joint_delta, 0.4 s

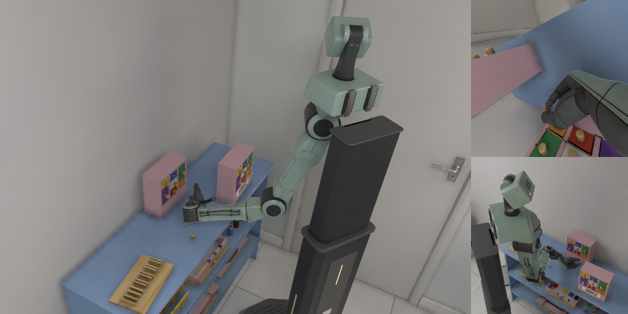R joints -56 11 67 -66 -81 -98, 539 236 103, 93 -33 18, 7 -31 -95, 4, tips 20 40 148, 21 72 150, 8 54 75, -14 52 68. Torso joints 756. Base. Camera -850 931 1375, 69 -44 -57, -49 -87 8

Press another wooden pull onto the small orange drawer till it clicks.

R511475478408543406496t502513496i502487496m500499501r500500500
